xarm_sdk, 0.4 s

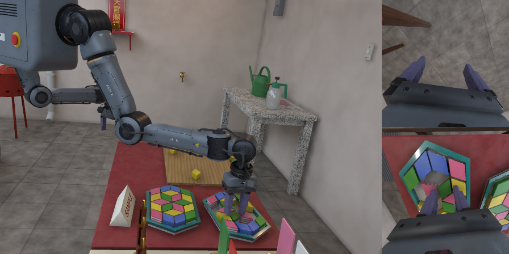R 184 -758 809, -1 -1 -100, -78 63 0, 40. L 497 138 763, 0 0 -100, 0 100 0, 94. Base. Camera -658 -1090 1340, 81 51 -30, 56 -82 11
right.set_servo_cartesian([183.7, -758.2, 808.8, 180.0, -0.5, -129.0])
right.set_gripper_position(359)
left.set_servo_cartesian([497.1, 138.2, 763.0, -180.0, 0.0, 180.0])
left.set_gripper_position(850)
base.move(0.0, 0.0, 0.0)

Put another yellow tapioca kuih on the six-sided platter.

right.set_servo_cartesian([218.8, -704.5, 817.8, 180.1, -0.6, -125.5])
left.set_servo_cartesian([497.1, 138.4, 763.1, -180.0, 0.0, 180.0])
